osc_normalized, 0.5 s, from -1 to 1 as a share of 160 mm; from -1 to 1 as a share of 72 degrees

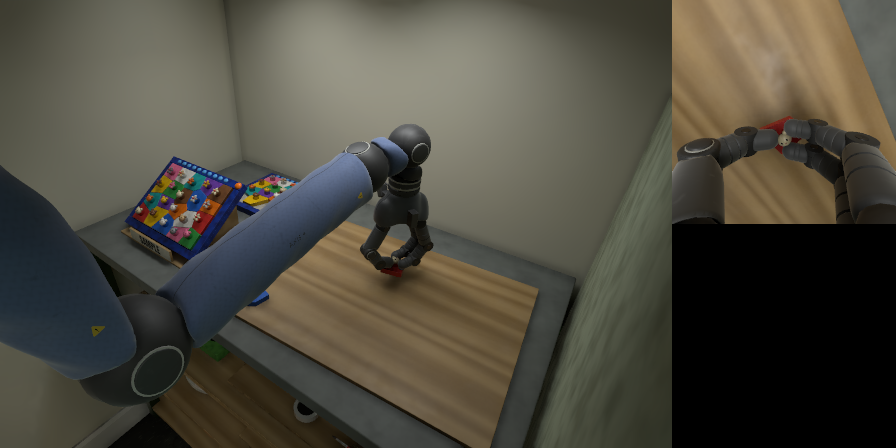R 650 -653 46, 0 -1 -100, 57 -82 1, 4, tips 0 -18 158, 15 9 159, -15 9 160. Base. Camera -20 -671 563, 82 18 -54, 23 -97 2

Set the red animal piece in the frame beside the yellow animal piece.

[0.196, 0.390, 0.110, 0.002, -0.001, -0.188, 1.00, 0.000, 0.000, 0.000, 0.000, 0.000, 0.000, 0.000, 0.000, 0.000, 0.000, 0.000, 0.000]
